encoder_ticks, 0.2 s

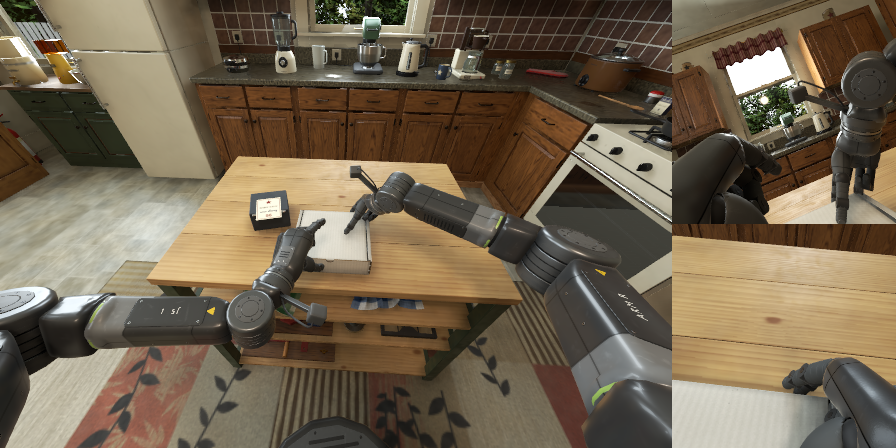R joints 76 36 -78 82 56 -56 86, 637 -131 64, 5 52 -85, 91 -38 -18, 96, tips 15 -8 123, 24 106 124, 7 106 126, -10 40 66, -22 39 60. L joints 73 35 -99 125 -27 -65 111, 478 -27 147, 61 -49 -62, -66 12 -74, 62, tips 15 6 124, 15 -99 126, 6 -44 74, -10 -40 66, -21 -39 60. Torso joints 253. Base. Camera 115 -12 552, 72 -10 -69, -13 -99 1
2915,2460,1159,2979,2686,1413,3024,96,15,-8,123,24,106,124,7,106,126,-10,40,66,-22,39,60,2884,2444,919,3466,1746,1309,3312,62,15,6,124,15,-99,126,6,-44,74,-10,-40,66,-21,-39,60,253,0,0,2048

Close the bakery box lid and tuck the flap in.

2944,2457,1176,2966,2743,1376,2994,96,15,-11,123,24,105,124,7,106,126,-10,40,66,-21,39,60,2905,2467,914,3458,1754,1336,3330,45,15,-7,124,15,-88,125,6,-44,75,-10,-40,66,-21,-39,59,253,0,0,2048
